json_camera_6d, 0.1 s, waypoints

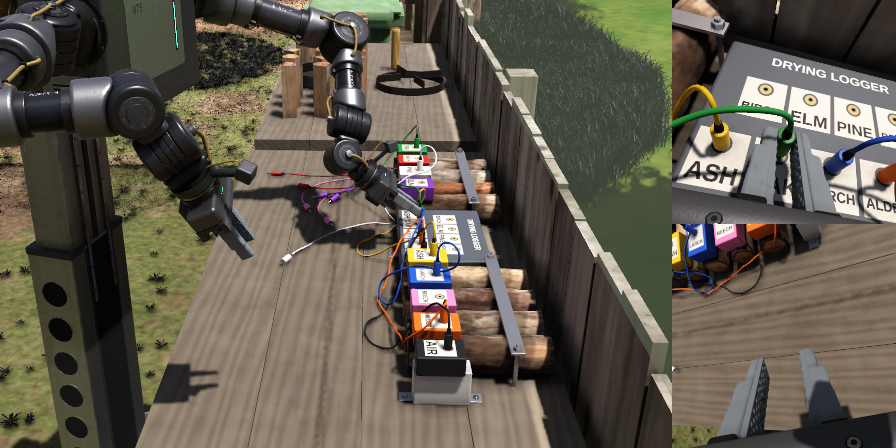R -140 29 1273, 44 65 62, 5 67 -74, 27. L 183 -35 1899, 81 55 22, -3 41 -91, 13. Base. Camera 1701, 0 -91 -42
{"right": {"position": [-0.140, 0.029, 1.273], "rotation": [0.895, -0.359, -0.264, 0.052, 0.673, -0.738], "gripper": 0.027}, "left": {"position": [0.183, -0.035, 1.899], "rotation": [0.586, -0.732, -0.348, -0.032, 0.408, -0.912], "gripper": 0.013}, "base": [0.000, 0.000, 0.000]}

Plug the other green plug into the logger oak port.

{"right": {"position": [-0.140, 0.029, 1.273], "rotation": [0.892, -0.362, -0.270, 0.049, 0.672, -0.739], "gripper": 0.027}, "left": {"position": [0.183, -0.031, 1.900], "rotation": [0.585, -0.733, -0.347, -0.035, 0.405, -0.914], "gripper": 0.000}, "base": [0.000, 0.000, 0.000]}
